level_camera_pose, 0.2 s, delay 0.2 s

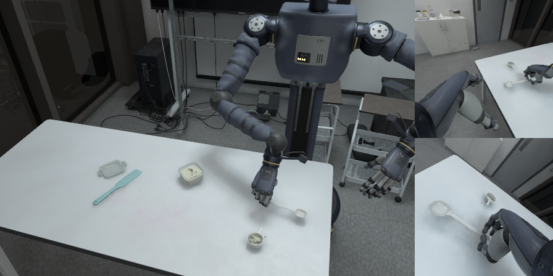R 178 936 880, 0 100 0, -45 0 -89, 0, tips 18 36 106, 19 54 108, 6 44 69, -10 41 61, -21 41 55. L 480 791 841, -53 81 24, 39 -2 92, 96, tips 15 13 123, 21 -105 124, 4 -106 126, -13 -107 122, -28 -103 103. Camera 964, -2 59 81, 100 4 0
R544734470500600500455500411000t500500500i500500500m500500500r500500500l500500500 L620698460447581524539498592096t500500500i500500500m500500500r500500500l500500500

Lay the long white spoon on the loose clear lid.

R527723479500600500441500419000t501503499i501497498 Lt500500501l500499499
